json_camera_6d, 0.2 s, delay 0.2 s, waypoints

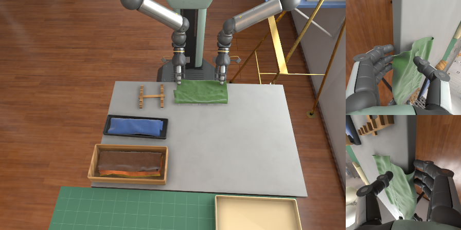R 35 -184 1402, 2 97 23, 6 -23 97, 43, tips 0 -31 145, 23 30 146, 0 29 146, -23 30 146. L 262 -182 1391, -4 97 22, -9 22 -97, 42, tips 0 31 145, 23 -29 147, 0 -29 147, -23 -29 147. Base. Camera 1870, -4 -54 -84
{"right": {"position": [0.035, -0.184, 1.402], "rotation": [-0.998, 0.007, 0.063, 0.060, -0.230, 0.971], "gripper": 0.043, "thumb": [0.000, -0.031, 0.145], "index": [0.023, 0.030, 0.146], "middle": [0.000, 0.029, 0.146], "ring": [-0.023, 0.030, 0.146]}, "left": {"position": [0.262, -0.182, 1.391], "rotation": [0.996, 0.054, -0.076, -0.086, 0.219, -0.972], "gripper": 0.042, "thumb": [0.000, 0.031, 0.145], "index": [0.023, -0.029, 0.147], "middle": [0.000, -0.029, 0.147], "ring": [-0.023, -0.029, 0.147]}, "base": [0.000, 0.000, 0.000]}

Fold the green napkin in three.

{"right": {"position": [0.036, -0.191, 1.400], "rotation": [-0.998, 0.007, 0.063, 0.060, -0.244, 0.968], "gripper": 0.030, "thumb": [0.000, -0.024, 0.145], "index": [0.023, 0.022, 0.146], "middle": [0.000, 0.023, 0.146], "ring": [-0.023, 0.022, 0.146]}, "left": {"position": [0.262, -0.190, 1.388], "rotation": [0.996, 0.051, -0.070, -0.081, 0.242, -0.967], "gripper": 0.030, "thumb": [0.000, 0.024, 0.145], "index": [0.023, -0.023, 0.147], "middle": [0.000, -0.022, 0.147], "ring": [-0.023, -0.023, 0.147]}, "base": [0.000, 0.000, 0.000]}
